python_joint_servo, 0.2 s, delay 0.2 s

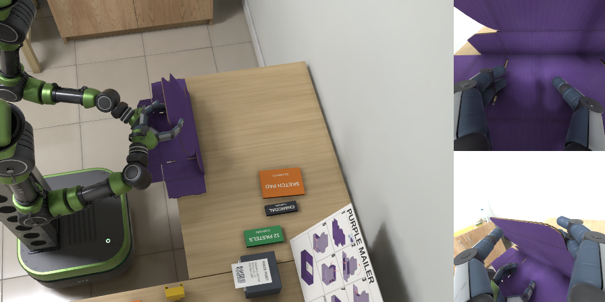R joints -2 -13 123 92 -77 23, 488 -12 1005, 76 65 4, 65 -75 -13, 87, tips 0 -53 145, 12 52 147, -12 50 147. L joints -19 -25 117 41 -33 56, 491 88 800, 91 4 -41, -1 -99 -10, 76, tips 0 47 145, 12 -46 147, -12 -46 147. Torso joints 539. Base. Camera 475 -935 2434, 11 46 -88, 98 -19 2
right.servo_j([-0.037, -0.233, 2.145, 1.611, -1.343, 0.398])
right.gripper.move(0.087)
right.move_thumb(0.000, -0.053, 0.145)
right.move_index(0.012, 0.052, 0.147)
right.move_middle(-0.012, 0.050, 0.147)
left.servo_j([-0.327, -0.435, 2.037, 0.716, -0.573, 0.983])
left.gripper.move(0.076)
left.move_thumb(0.000, 0.047, 0.145)
left.move_index(0.012, -0.046, 0.147)
left.move_middle(-0.012, -0.046, 0.147)
torso.move(0.539)
base.move(0.000, 0.000, 0.000)

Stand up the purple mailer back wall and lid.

right.servo_j([-0.026, 0.148, 1.894, 1.513, -1.349, 0.879])
right.move_thumb(0.000, -0.054, 0.145)
right.move_middle(-0.012, 0.051, 0.147)
left.servo_j([-0.330, -0.432, 2.029, 0.687, -0.584, 1.002])
left.gripper.move(0.079)
left.move_thumb(0.000, 0.049, 0.146)
left.move_middle(-0.012, -0.045, 0.147)
